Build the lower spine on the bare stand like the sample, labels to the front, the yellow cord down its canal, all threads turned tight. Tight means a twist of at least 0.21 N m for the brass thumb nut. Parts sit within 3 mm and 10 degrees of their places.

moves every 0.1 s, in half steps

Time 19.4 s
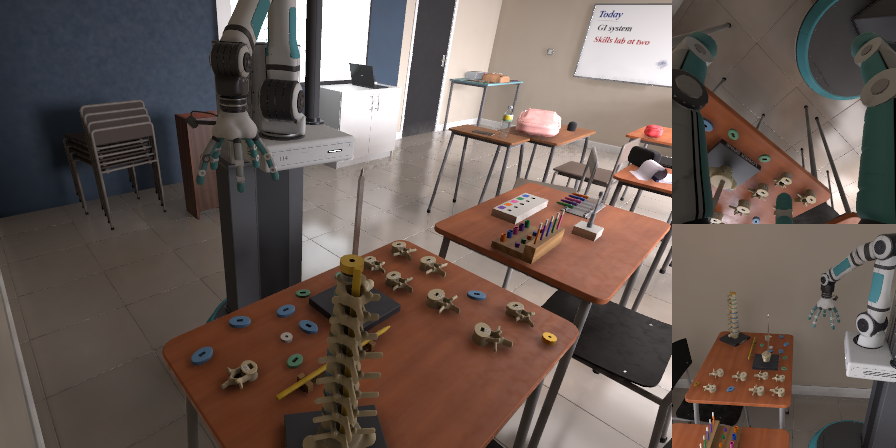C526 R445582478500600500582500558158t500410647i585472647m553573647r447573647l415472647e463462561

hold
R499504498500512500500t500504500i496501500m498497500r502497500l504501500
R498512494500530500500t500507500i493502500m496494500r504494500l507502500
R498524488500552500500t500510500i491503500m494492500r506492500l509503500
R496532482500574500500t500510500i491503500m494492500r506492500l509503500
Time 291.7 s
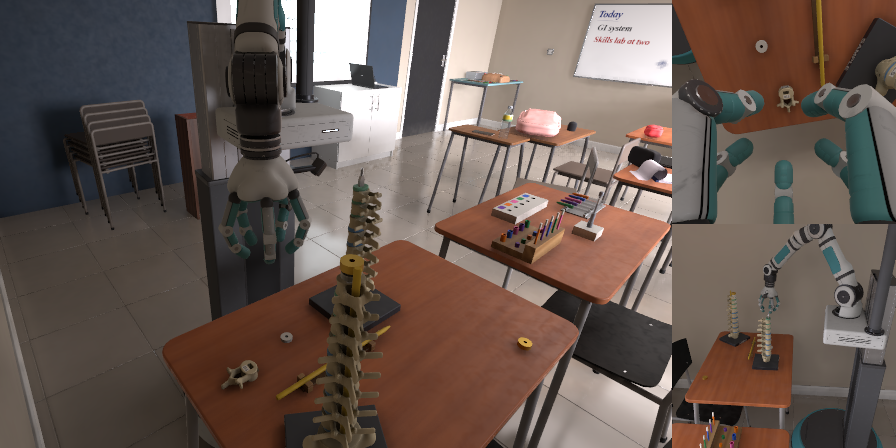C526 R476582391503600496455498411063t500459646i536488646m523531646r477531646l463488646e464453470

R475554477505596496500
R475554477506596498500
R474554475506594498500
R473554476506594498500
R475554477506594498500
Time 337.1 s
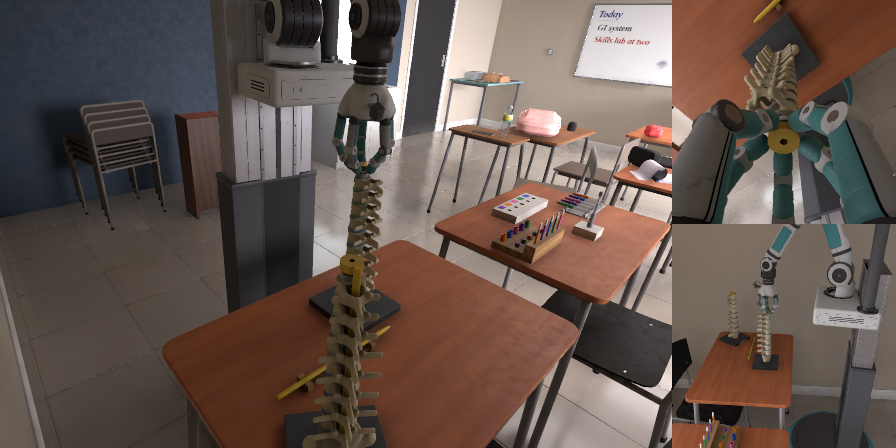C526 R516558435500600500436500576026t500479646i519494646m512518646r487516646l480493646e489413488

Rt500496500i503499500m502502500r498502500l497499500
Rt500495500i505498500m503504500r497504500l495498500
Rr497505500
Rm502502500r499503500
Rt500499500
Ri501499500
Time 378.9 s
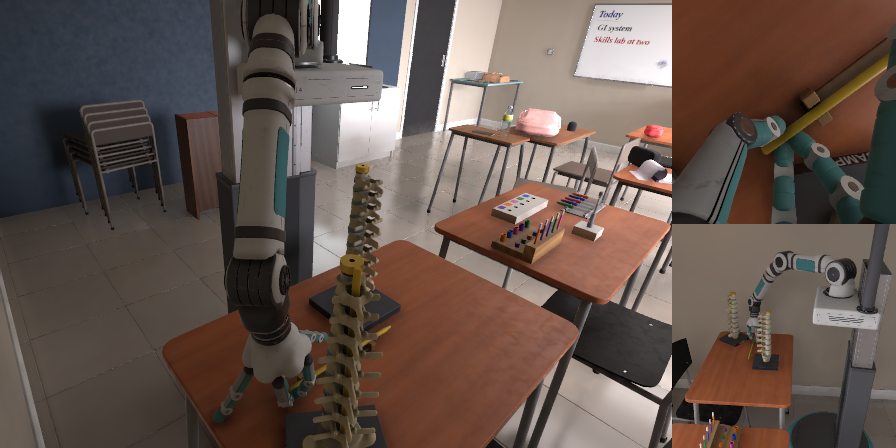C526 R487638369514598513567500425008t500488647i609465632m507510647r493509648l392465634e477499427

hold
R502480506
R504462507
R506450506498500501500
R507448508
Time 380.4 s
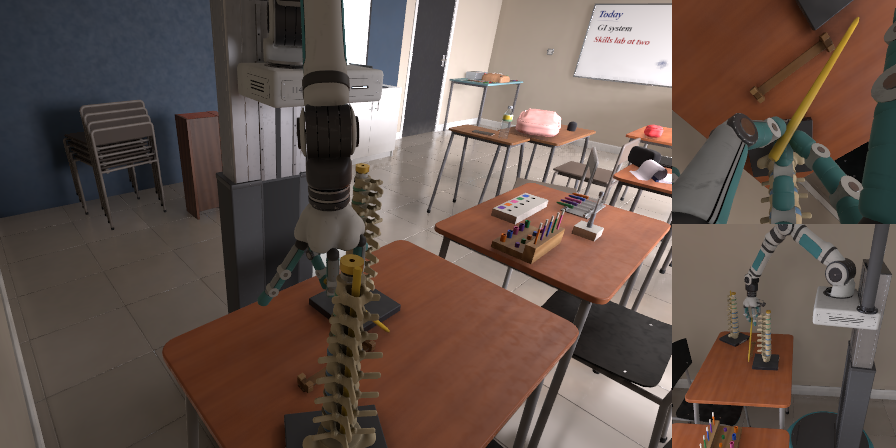C526 R505592385506600505566500425006t500489647i609464633m507510647r494508647l394466635e488450441

R562436557496500508500
R565442560496498506500
R568448561495498504500
R571456565497500503500
R571466566499500503500m498496498l497498498
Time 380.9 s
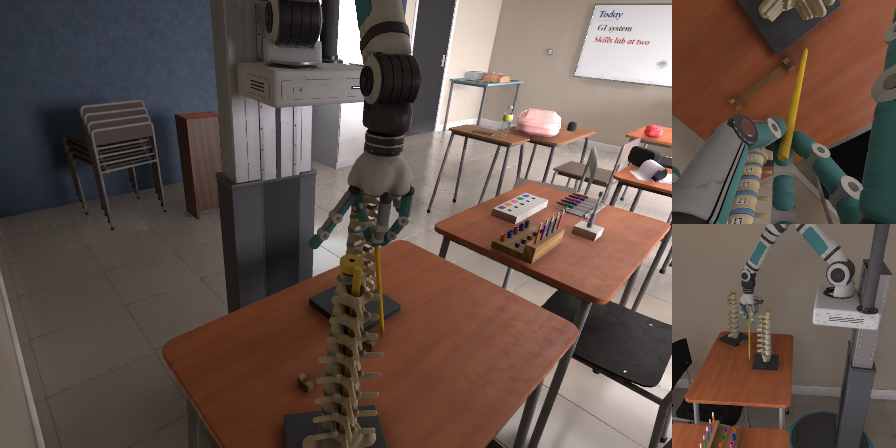C526 R523578401500600500567500425005t500489647i609464633m507510647r494507647l394466635e498435457

R571470565
R559456556
R544442542m499497498l501500500
R522442522l502501502
R505452509
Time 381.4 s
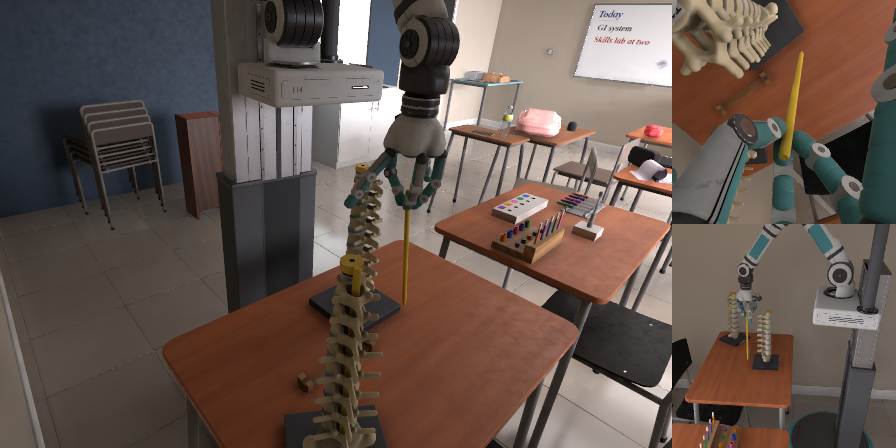C526 R535566412500600500567500426005t500489647i609464633m508510647r495506646l393465634e502426469

R498472501
Rr501500500l501500500
Rl499499499
hold
Rm498497499r501499499l500501500
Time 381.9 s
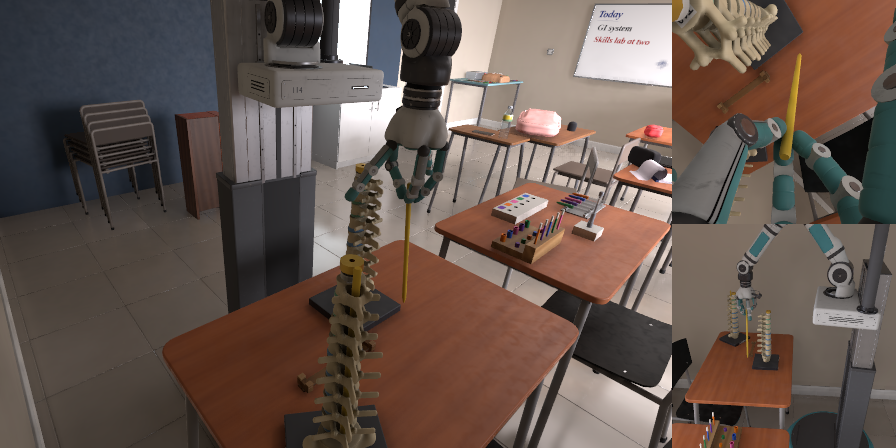C526 R535564412500600500567500426005t500490647i609464633m508510647r495507647l393465634e501425471

Rl500501500
R496498499
Rm497497498l501500500
hold
R496500501
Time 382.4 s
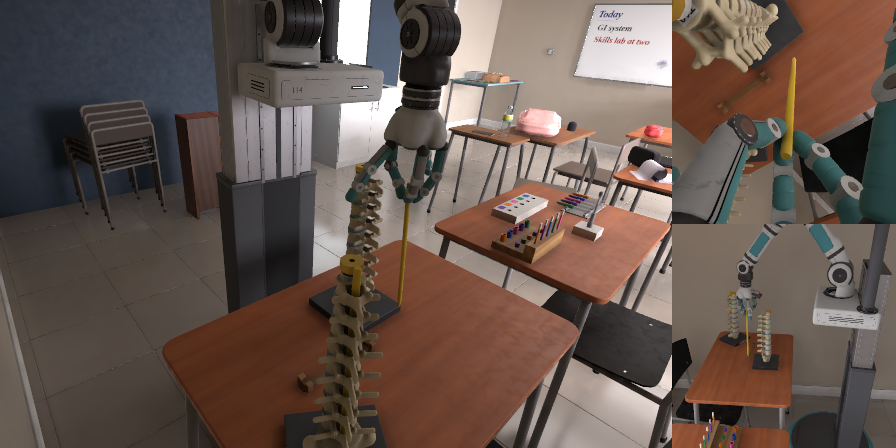C526 R535564412500600500567500426005t500489647i609464633m507510647r495506646l395466635e501425471

hold
hold
R499486503500496500500t500504498i499500501m497495497r503498499l501500501
R498474505498492501500i497501502r503498498l502501502
R499458509498486501500i497501503m496494497l503501503
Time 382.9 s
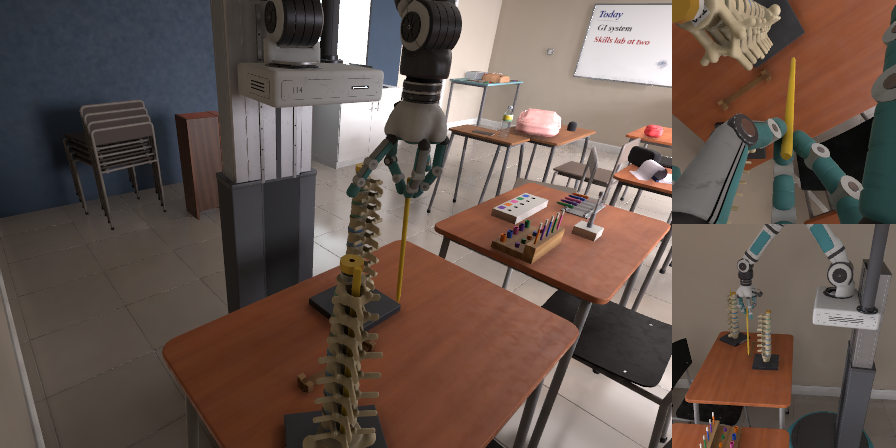C526 R535560413500600500570500429004t500490647i607465635m507510647r495506646l396466636e500423472

R498444513497480499500i497501502r503498498l505501503
R499428515497472499500i495502504m496495497l506502504
R500414517497466499500
R500398519497460499500t501505497i495502503m496495496l503501502
R500384523497454499500i497501502m496494496l503501502
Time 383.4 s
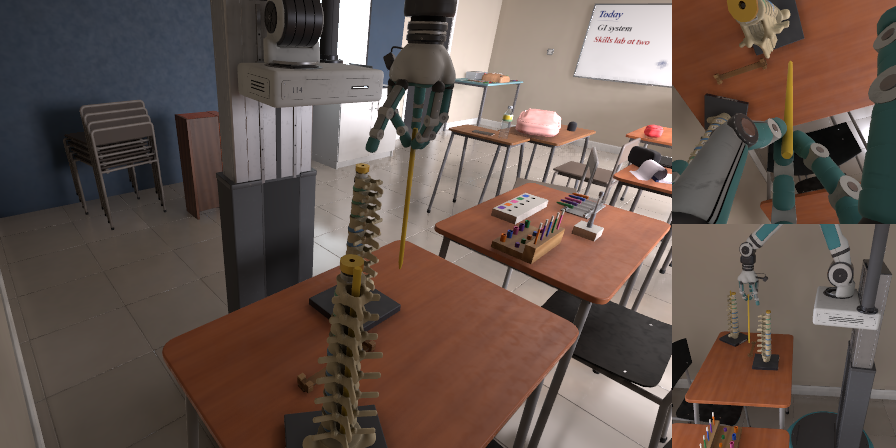C526 R536538417502600497588497453003t500490647i600468639m507510647r496506646l402468641e493415486

R498376526498452501500t501506497i496501502r503497498l504501502
R498374526496450501500t501506497i494502503m496493496l505502503
R493376523496448499500t501506497i494502504l505502503
R485378524496448501500t501506497i493502504l505502502
R471390527496448501500
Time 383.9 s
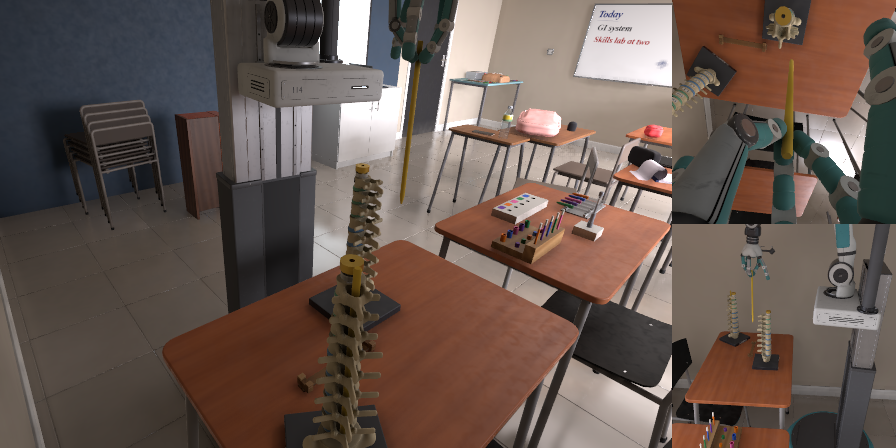C526 R534504424503600494600497500003t500490647i593470644m507509647r496506646l409471644e481408507

R462408526496450501500
R463430521496456501500
R470448517496462501500
R467462514496470501500t501506497i498501501l500500501
R463474510498476501500t501505497i499501500m495494496r502498498
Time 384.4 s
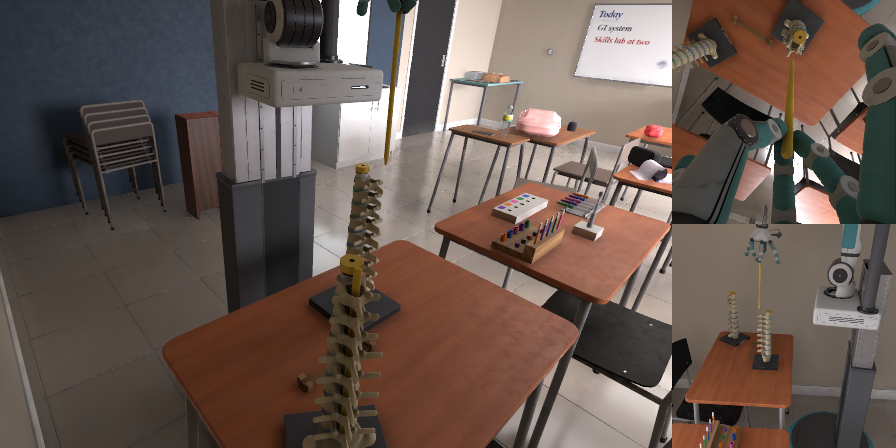C526 R525489429505599491594498535003t500490647i590471645m507509647r496506646l410471645e473408520

R469490508498484501500t501504498i501500499r502499499l499499500
R482504504499492503500t501504498i504499498m496494496l497499498
R492506501501496502500t501504498i505498498l495498497
R497504499t501504498i504498498
hold
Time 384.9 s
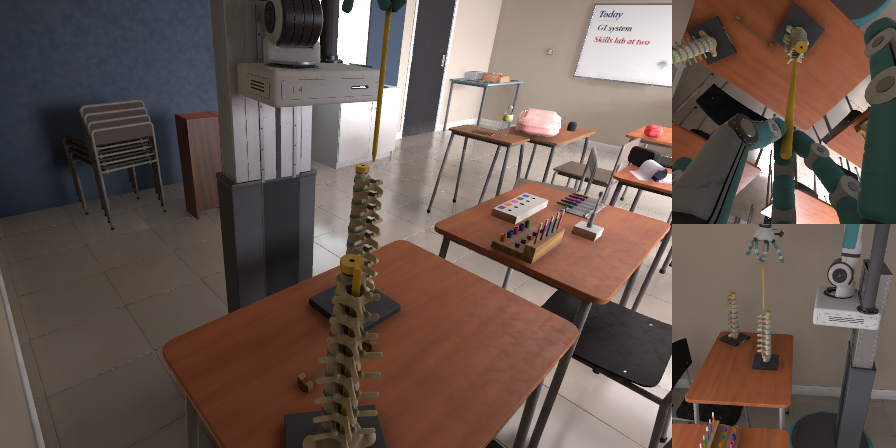C526 R522489429505600491591499541004t500490647i594469643m507509647r495506646l406469642e471408523

Rt501504498i502499499l498499499
hold
R496504501
R498508501
R497510499
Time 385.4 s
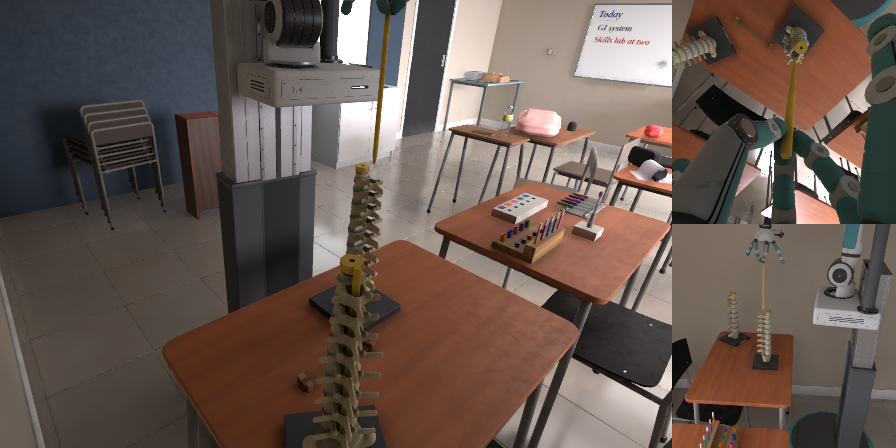C526 R522491430505600492591499541004t500490647i596468642m507509647r495506646l404469642e471408523

R497512499
R497514499498500501500t501504497i501500499l499500500
R498516501
R498516501
R498514501
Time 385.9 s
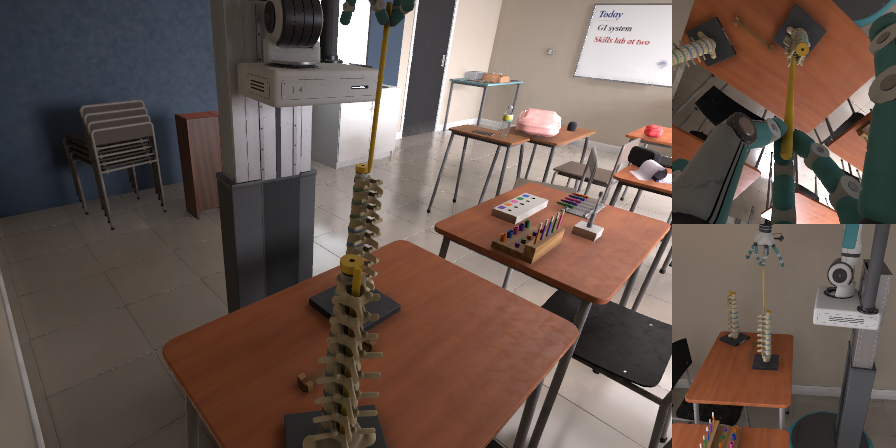C526 R522495429505599491591500541004t500490646i597468641m507509647r495506646l403468641e472408522

R497510499
R498508501
hold
R496502501
hold
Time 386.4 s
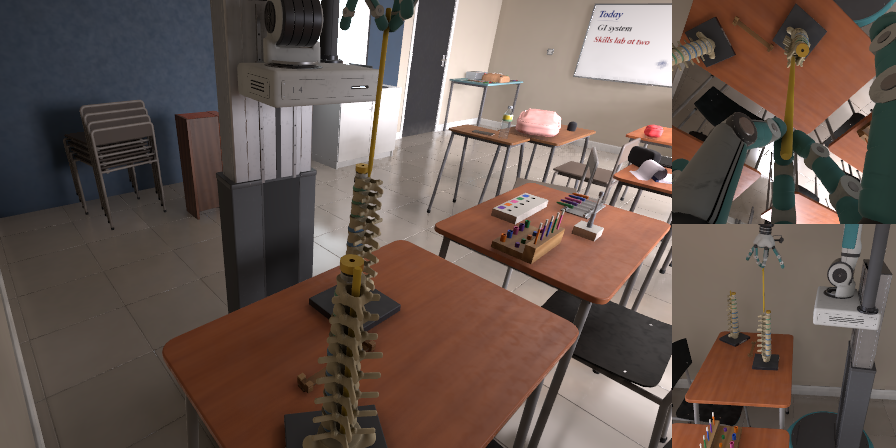C526 R522497430505599491591500541004t500490646i597468641m507509647r495506646l403468642e472408522

hold
R497498499
hold
hold
hold
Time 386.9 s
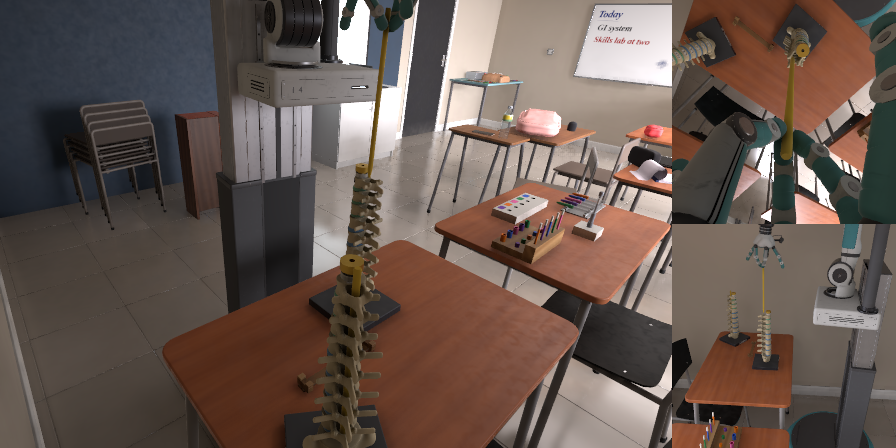C526 R522497429505599491591500541004t500490646i597468641m507509647r495506646l403468642e472408522

R498498501499500498500
R498500501501500497500
hold
R497498499
R497498499
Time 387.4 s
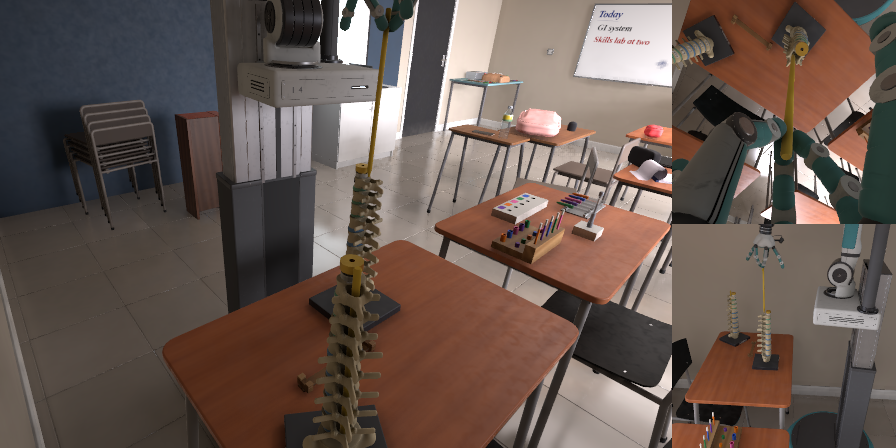C526 R522497429506599491591498541004t500490646i597468641m507509647r495506646l403468642e472408522

hold
hold
hold
R498500501499500498500
hold
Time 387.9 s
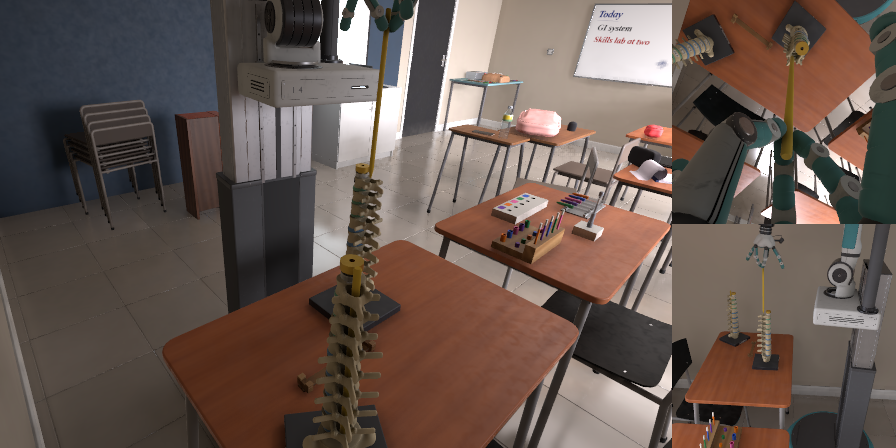C526 R522497429506599491591498541004t500490646i597468641m507509647r495506646l403468642e472408522

hold
hold
R497498499
R497498499501500497500
hold
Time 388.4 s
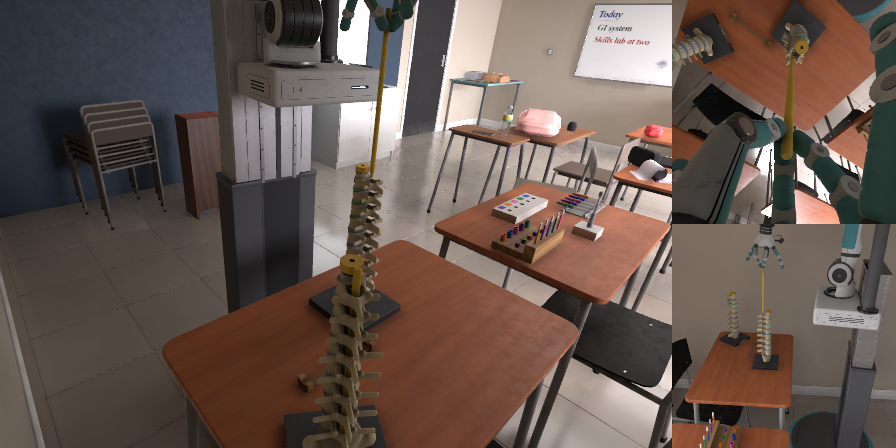C526 R522497429507599491591497541004t500490646i597468641m507509647r495506646l403468642e472408522

hold
hold
hold
hold
hold
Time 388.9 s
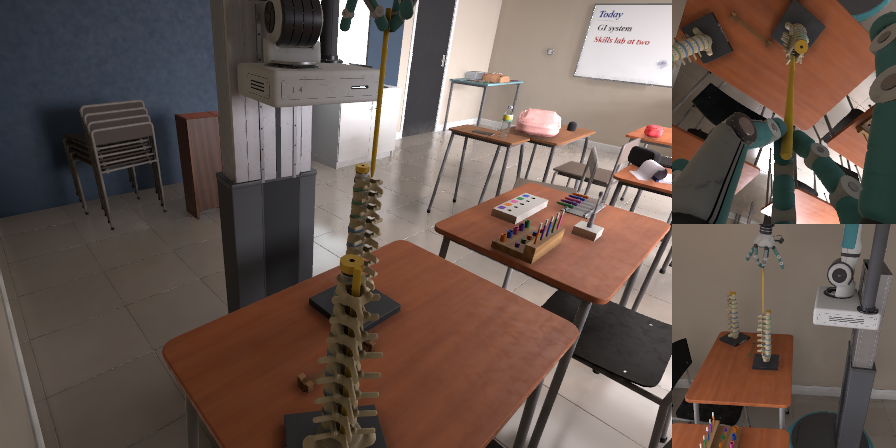C526 R522497429507599492591497541004t500490646i597468641m507509647r495506646l403468642e472408522

R498500501502500499500
hold
R497498499
hold
hold
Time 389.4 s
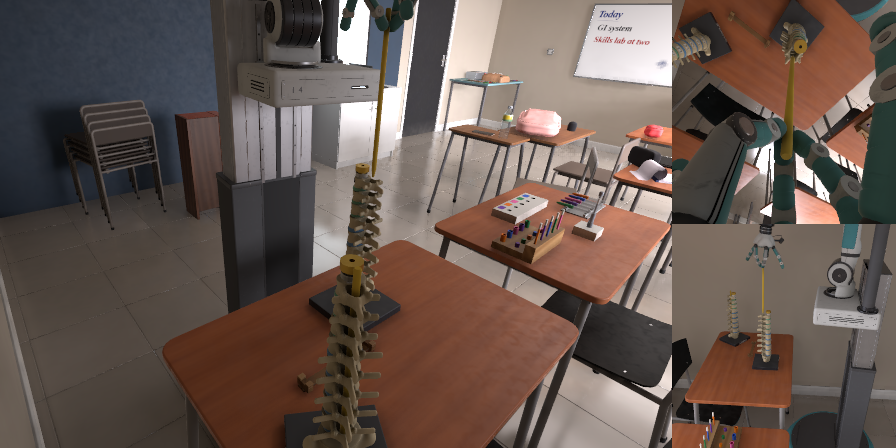C526 R522497429508599492591496541004t500490646i597468641m507509647r495506646l403468642e472408522

hold
R498504501
R498510501
R498518501
R498522501
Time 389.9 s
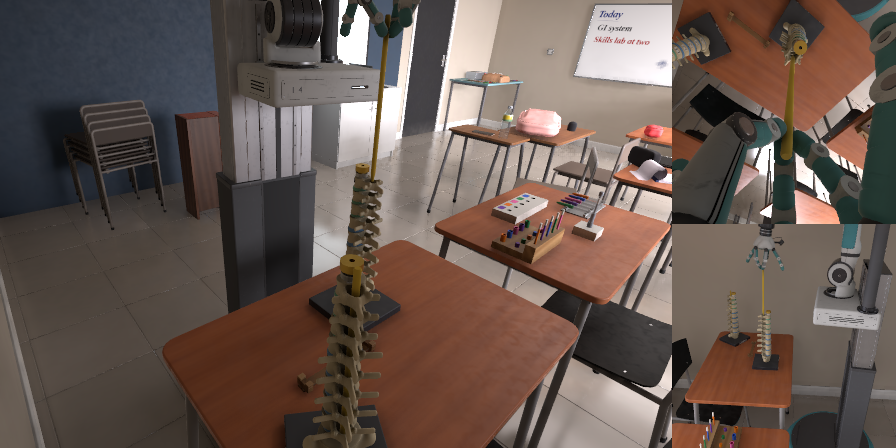C526 R522500429508599492591496541004t500490646i597468641m507509647r495506646l403468642e472408521

R497522499
R497520499
R496512501
hold
hold
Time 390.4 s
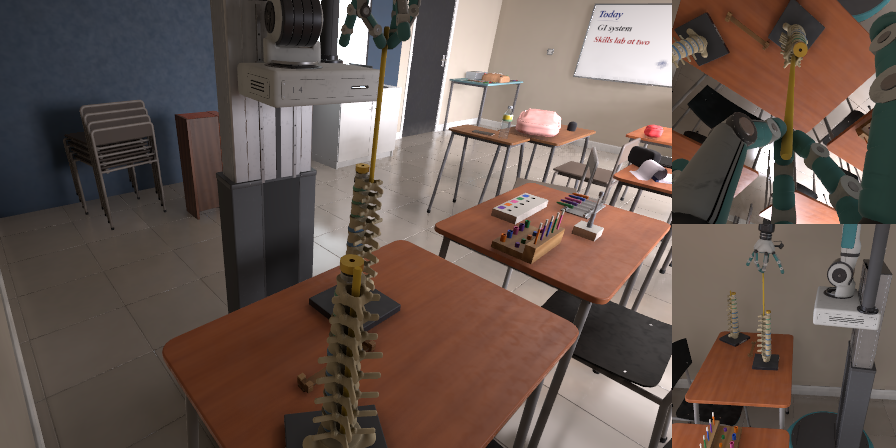C526 R522503429508599492591496541004t500490646i597468641m507509647r495506646l403468642e473408520

hold
hold
hold
R499500498
Rt501504498i499500500m495495496r502498498l499500499
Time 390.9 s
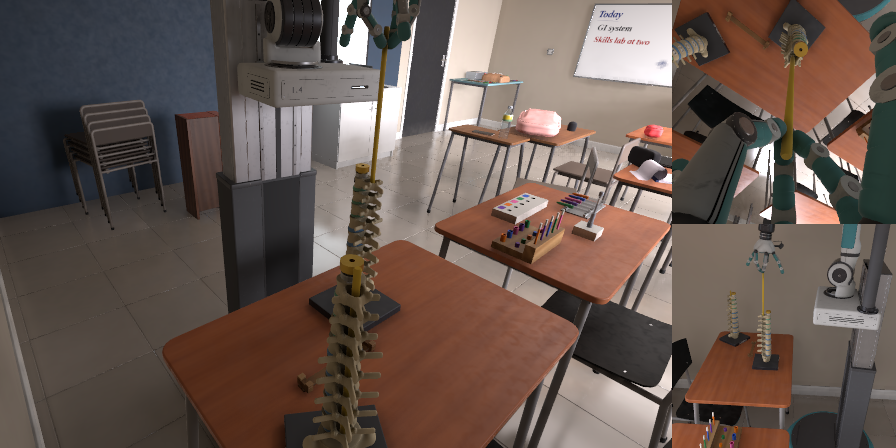C526 R522503429508599492591496541004t500490646i597468641m507509647r495506646l403468642e473408520

hold
hold
Rt501504499l501500500
R497500499
R498516501
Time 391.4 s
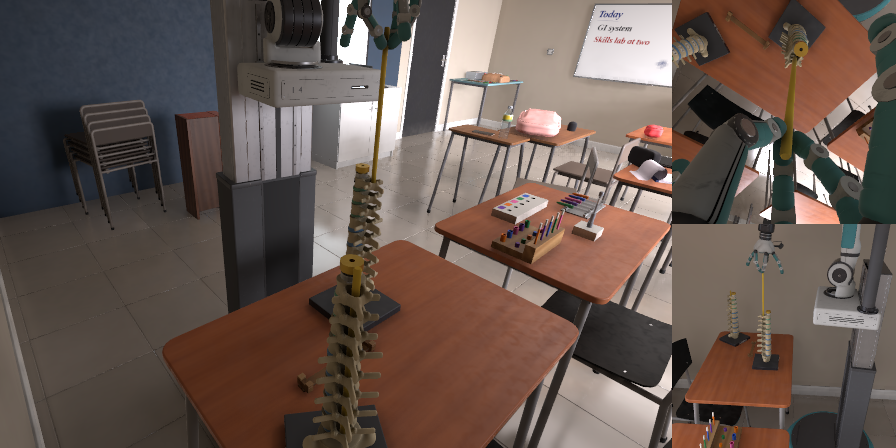C526 R522504429508599492591496541003t500490647i596468641m506510647r495505646l404469641e473408520

R498532501
R498544501501500502500
R498552501
R498564501
R498578501
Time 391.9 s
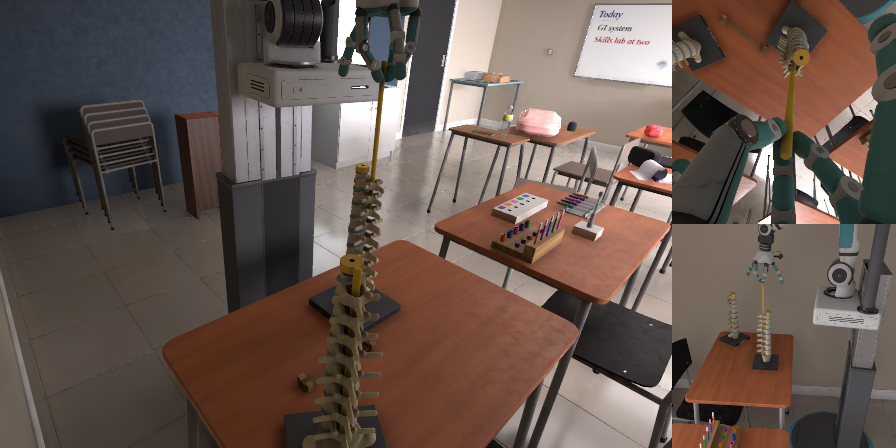C526 R522518429507600493591497541003t500490647i596468641m506510647r495505646l404469641e476408514

R498586501
R496590501t501505497i499501501m496493496r503497498l501500501
R496592501t501505497i497501502l502501502
R498592501t501506497i496502503r504497498l504502503
R498588501t501505497i495502503m495493495l505502502
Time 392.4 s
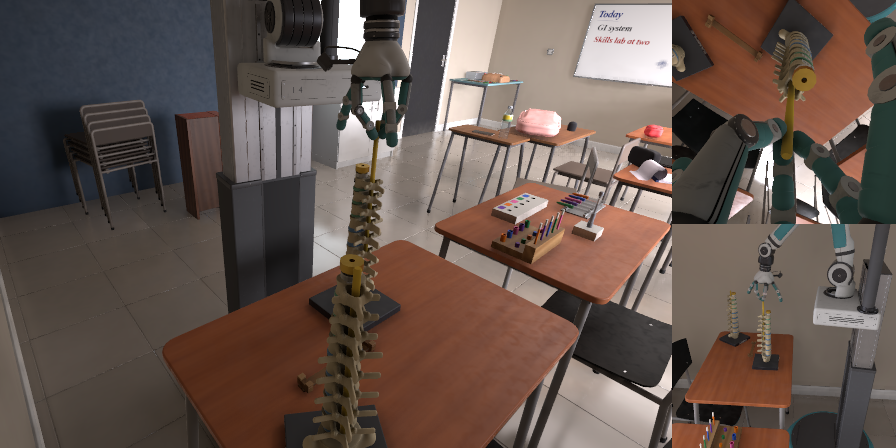C526 R522543429507600493591497541003t500490647i594470643m507510647r495505646l406470643e483410500

R498582501t501505497l503501501
R496566501500500500500t501505497i497501501l503501501
R498548501
R498536501501500502500
R498532501t501503498i501499500m496495497r503499499l499500500
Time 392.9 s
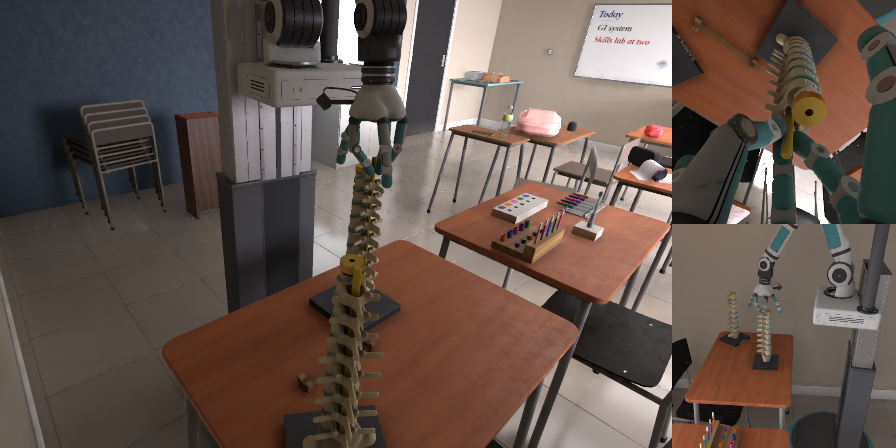C526 R522559429505600494591498541003t500490647i590471645m507509646r495504646l410471644e490414487

R499526498t501503498i504499498r502499499l497499499
R499518498500500500500t501504498i505498498l496498498
R499508498503500501500t500505498i504499498m497496498l496498498
R503508497t500505497r503498498
Rm496495497l499500499
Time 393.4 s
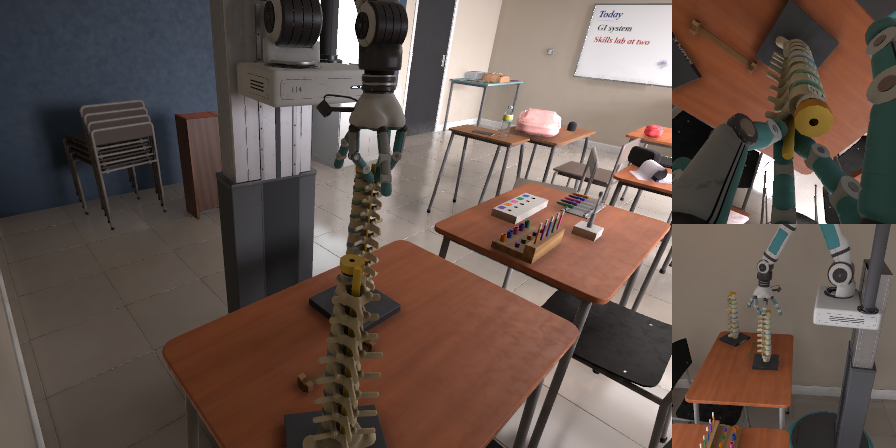C526 R522561429504600494591498541003t500491645i595469642m507510647r496505646l405469642e492416484

hold
hold
R506506498t500504499i501500499m497495497l499500499
Rt500497500i505498497m500500498r498504500l494498497
Rt500485502i512496492m507509500r489515503l490497493
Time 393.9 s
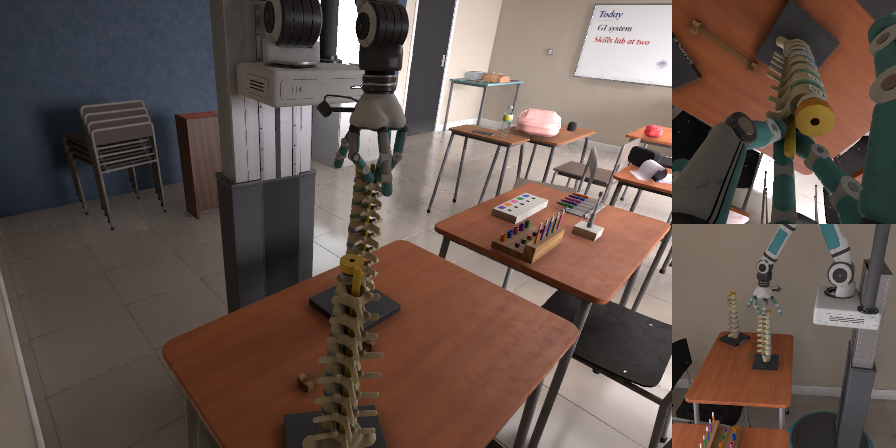C526 R522562428504600494591498541004t500490645i598468641m507510646r496505645l402468640e492416483

Rt500481501i515495489m512516500r486520503l484495489
Rt500478502i512496490m512516501r489516501l487496490
Rt500485501i508497493m512519503r492512500
Rt500493500m511519504
Rt500499500m512519505r497504500l498499498
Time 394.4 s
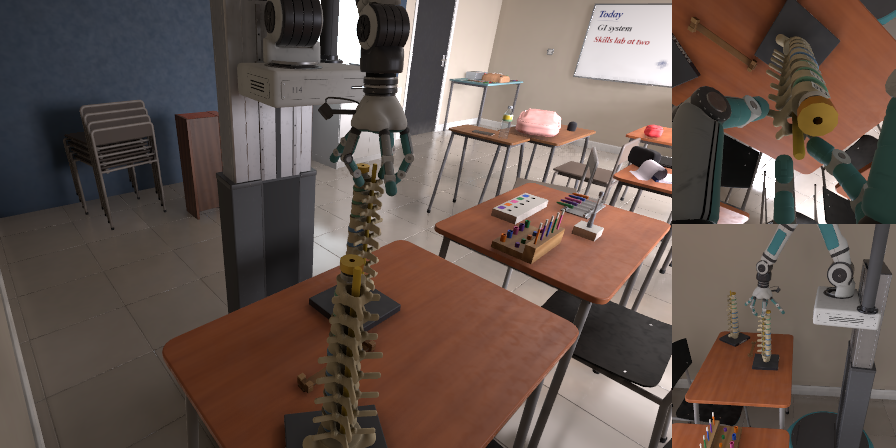C526 R523562428505600495591498541050t500466647i613463629m520527646r481526647l390464631e493416483

Rm505507503l497499497
Rm499498501
Rm496494500
Rm497495499
R496494501
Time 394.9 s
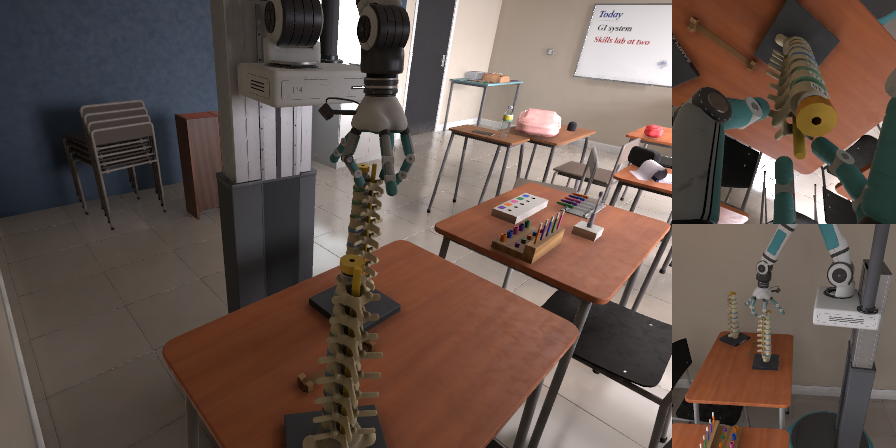C526 R523562428505600495591498541051t500467647i613463629m520527647r481527647l388464630e493416483

R496478501
R496456501
R495432504
R494420506
R494430506
